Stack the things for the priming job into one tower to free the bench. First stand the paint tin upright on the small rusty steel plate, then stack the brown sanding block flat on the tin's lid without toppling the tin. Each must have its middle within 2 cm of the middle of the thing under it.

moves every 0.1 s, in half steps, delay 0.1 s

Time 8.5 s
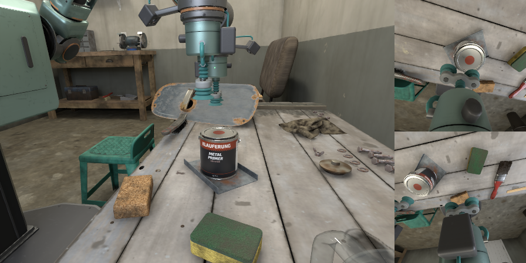C518 R500513344501600500493500400040e436418323 L511523390501600500485500401040e453421417

R422564521500492502500 L493446584
R422566521500492502500 L494450586
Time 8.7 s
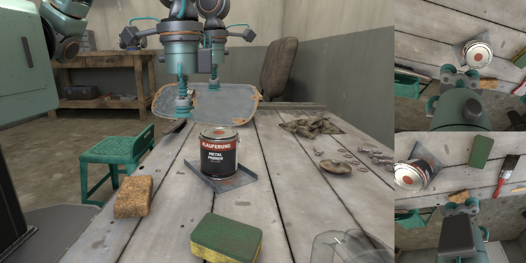C518 R492520346501600500496500400040e435417323 L510516399501600500485500401040e450416422

R422566519500490500500 L494450588
R422566519500490500500 L494450588
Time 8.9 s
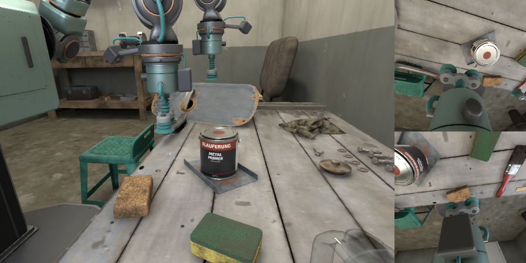C518 R484527349500600500499500400040e435417323 L509511408501600500485500401040e446412427

R426570520500490500500 L494450586
R434574517500492502500 L493452584
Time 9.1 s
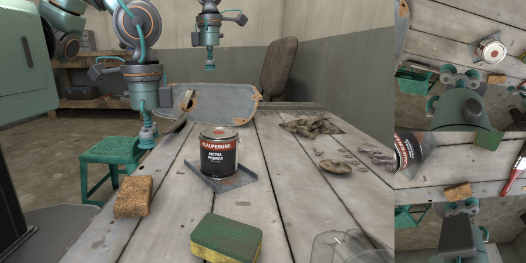C518 R478532350501600500502500400040e435418325 L509507415501600500485500401040e443409432

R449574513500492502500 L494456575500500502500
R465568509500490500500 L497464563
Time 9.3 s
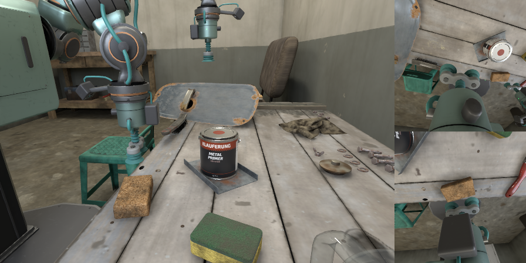C518 R469542352500600500506500400040e438420327 L508501426501600500485500401040e439406436

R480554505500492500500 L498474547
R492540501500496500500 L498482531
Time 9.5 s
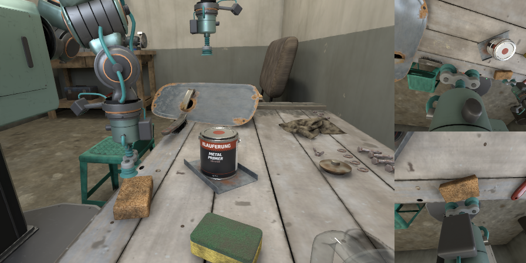C518 R466549353500600500510500401040e441424329 L508497433500600499484499401040e437405439

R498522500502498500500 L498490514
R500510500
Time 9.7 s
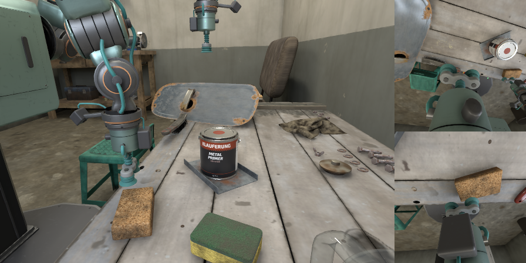C518 R465553353500600500511500401040e444428331 L508495435500600500484500401040e435404440

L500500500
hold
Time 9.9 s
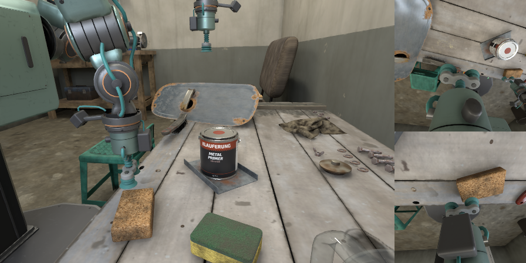C518 R465553353500600500511500401040e444428331 L508495436500600500484500401040e435404440

R500500500
hold
R500500498
R503500490500500498500
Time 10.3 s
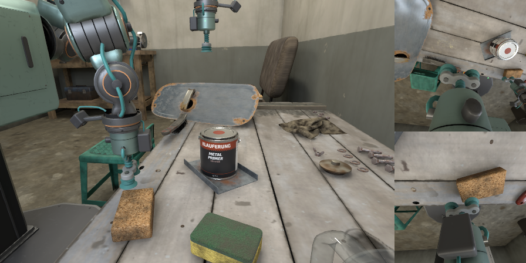C518 R465553353500600500511500401040e444429331 L508495436500600500484500401040e435404440

R507502479499500496500
R512504470501498494500
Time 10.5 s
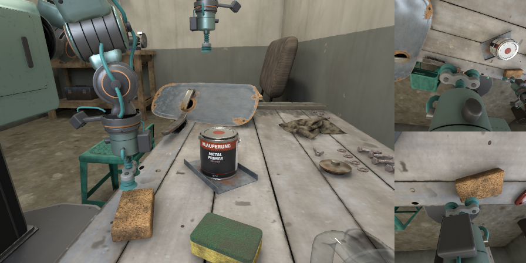C518 R466554352501600500511500401040e444428330 L508495436500600500484500401040e435404440

R513504464501498492500
R515504460501498492500
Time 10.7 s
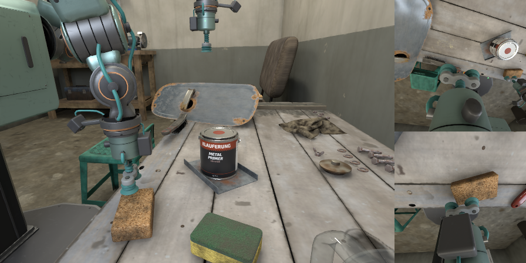C518 R467554349504600501512500401040e445429328 L508495436500600500484500401040e435404440

R513506462501498492500
R512508470501500492500
